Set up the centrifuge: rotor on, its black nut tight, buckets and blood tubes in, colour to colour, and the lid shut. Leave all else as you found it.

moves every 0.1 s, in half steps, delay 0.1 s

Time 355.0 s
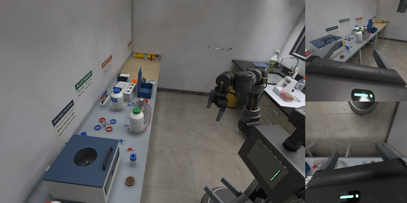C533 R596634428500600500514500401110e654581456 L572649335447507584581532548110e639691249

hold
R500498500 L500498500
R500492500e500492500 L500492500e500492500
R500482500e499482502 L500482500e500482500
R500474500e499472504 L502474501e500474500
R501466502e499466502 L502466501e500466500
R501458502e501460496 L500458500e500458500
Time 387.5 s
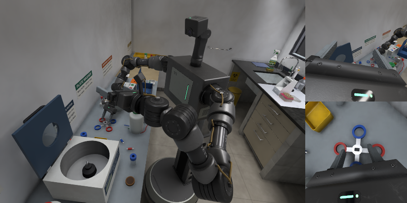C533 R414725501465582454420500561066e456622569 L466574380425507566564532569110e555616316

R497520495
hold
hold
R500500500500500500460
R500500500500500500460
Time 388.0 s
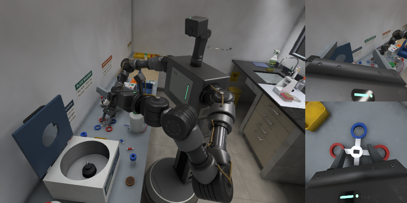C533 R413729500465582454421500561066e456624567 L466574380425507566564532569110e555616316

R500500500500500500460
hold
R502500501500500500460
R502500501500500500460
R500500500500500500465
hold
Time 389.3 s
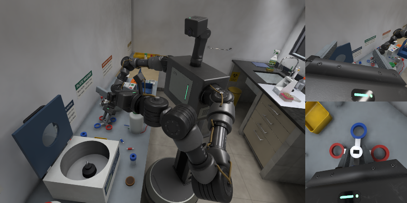C533 R414720499463582456423500564035e457616572 L466574380425507566565532569110e555616316

R524402488500530500500e506454523
R527406487500534500500e501458511
R527406485500536500500e494458500
R529408486500536500500e484454485
R529406486500536500500e474448467
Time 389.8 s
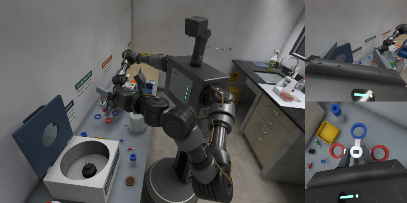C533 R420696497453582468443500582035e456605574 L466574380425507566564532569110e555616316

R529406486500536500500e466438444
R527408485500534500500e455426425
R522422488502530501500e459424413
R517438492502526501500e469430420
R509462496
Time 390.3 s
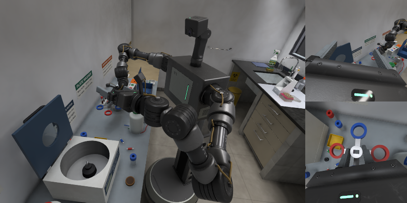C533 R427676494446582480466500594035e450592562 L466574380425507566564532569110e555616316

hold
R501498502500502500500
hold
hold
R501498498
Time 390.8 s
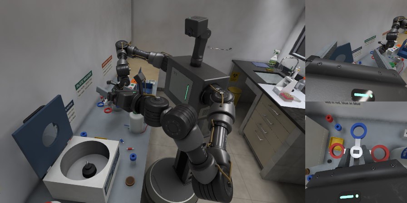C533 R428672494445582484472500596035e447586555 L466574380425507566564532569110e555616316

hold
hold
R500498500
hold
R501498498
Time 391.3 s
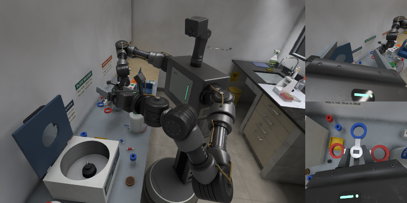C533 R428672493445582484472500596035e447586555 L466574380425507566564532569110e555616316

hold
hold
R502498501
B500500503
B500500513
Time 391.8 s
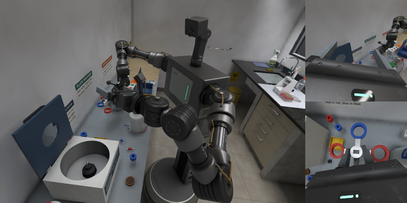C533 R428672493445582484472500596035e447586555 L466574380425507566564532569110e555616316

B500500529
R501496496 L504500495 B500500543
R502496492 B500500555
L507500492 B500500563
R503498497 B500500570
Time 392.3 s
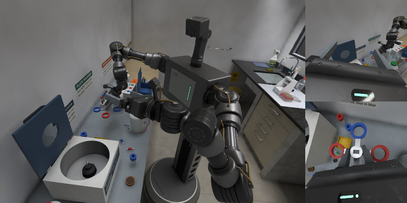C533 R426672475447582478461500592035e438586539 L478574367418507557556532576110e573616314

B500500572
B500500571
B500500569
B500500561
B500500553
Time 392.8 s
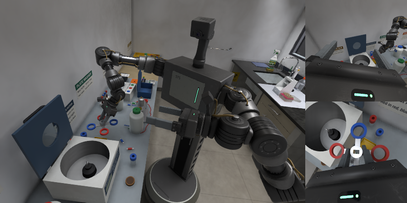C533 R430672434455582465438500579035e425586499 L509574344406507533534532588110e615616319

B500500541
R499498504 B500500527
L496498505 B500500513
R496500505 L494500505
L494500505
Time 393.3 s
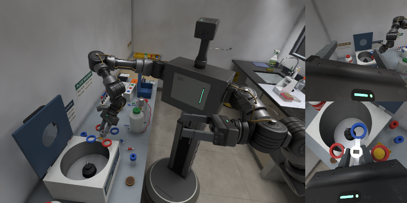C533 R437671414460582459428500570035e422586478 L527574336402507520521532592110e635616325

hold
hold
hold
hold
hold
